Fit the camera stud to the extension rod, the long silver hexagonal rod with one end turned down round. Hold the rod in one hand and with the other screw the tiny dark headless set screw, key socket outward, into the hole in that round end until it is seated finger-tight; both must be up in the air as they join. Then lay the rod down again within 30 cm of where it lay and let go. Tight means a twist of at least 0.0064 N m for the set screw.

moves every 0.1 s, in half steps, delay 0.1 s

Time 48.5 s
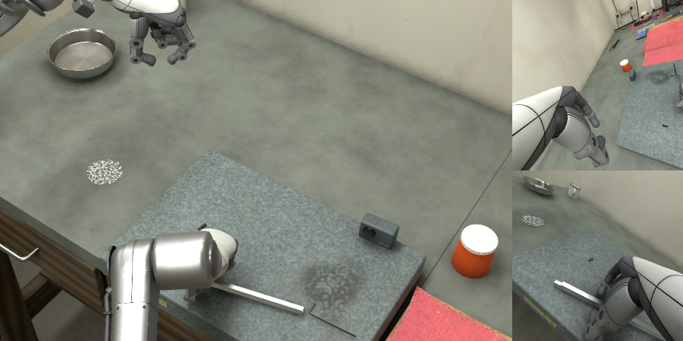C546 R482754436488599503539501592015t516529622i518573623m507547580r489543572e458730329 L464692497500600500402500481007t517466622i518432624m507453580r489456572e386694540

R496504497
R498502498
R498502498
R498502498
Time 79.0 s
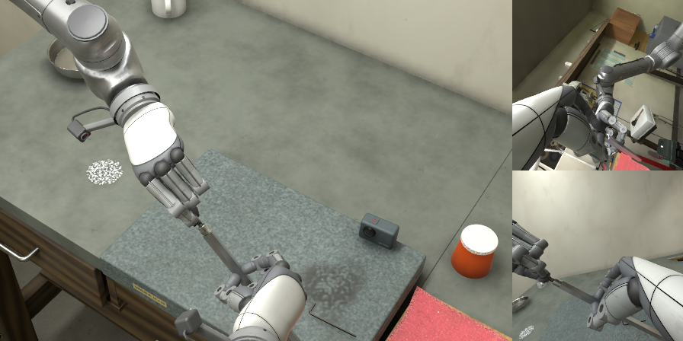C546 R498698398460559570576479562000t518541623i519562624m507549567r489546560e447725296 L485681407559572464489552585007t517466622i518432623m507454575r489456567e384634492

Rt502529482 Lr500500503
Rt502529482 Lm500499502
Rt502530482
Rt502530482
Rt502529482 L496498501498496502500
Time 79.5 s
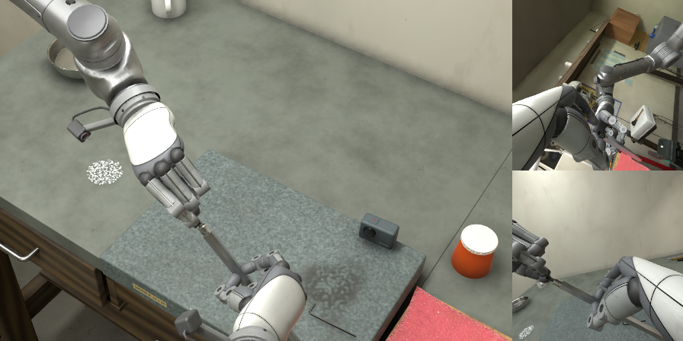C546 R498698398460559570576479562000t518541623i519562624m507549567r489546560e447725296 L485681407559572464489552585014t516471622i518428623m507453580r489457571e384634492

Rt502529482 L493494503493492505500
Rt502529482 L491492504484482509500
Rt502530482 L491492504473468515500
Rt502530482 L491492504462454521500
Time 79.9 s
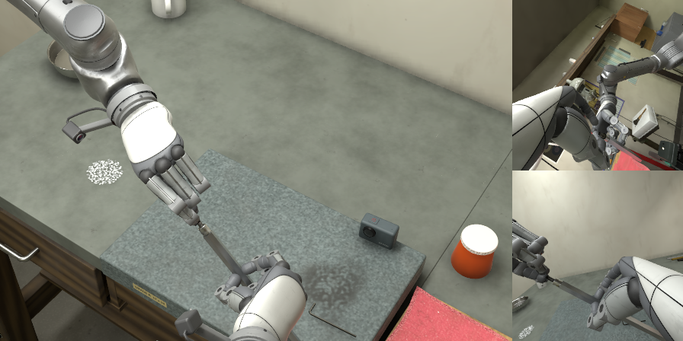C546 R498698398460559570576479562000t518541623i519562624m507549567r489546560e447725296 L484680408559572464478558579014t516471622i518428623m507453580r489457571e382633494

Rt502529482 L493494503452442530500
Rt502529482 L495498503445432535500
Rt502529482 L495500503440424538500e542542524
Rt502530482 L495498503436422539500
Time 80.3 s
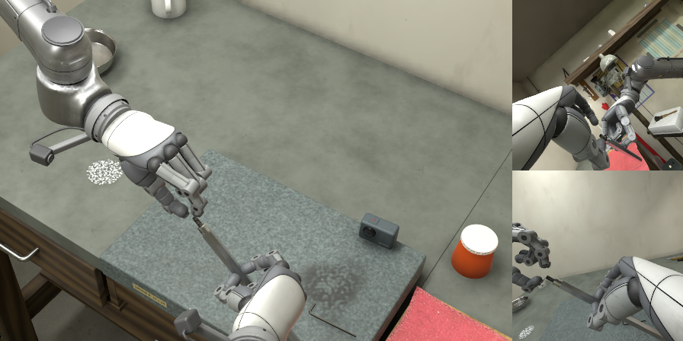C546 R498698398460559570576479562000t518541623i519562624m507549567r489546560e447725296 L483680408559572464437569536014t516471622i518428623m507453580r489457571e386640501

Rt502530482 L496496499434420539500e533494453
Rt502529482 L496496497436420539500
Rt502529482 L496496497436418539500
Rt502529482 L496498499436418539500
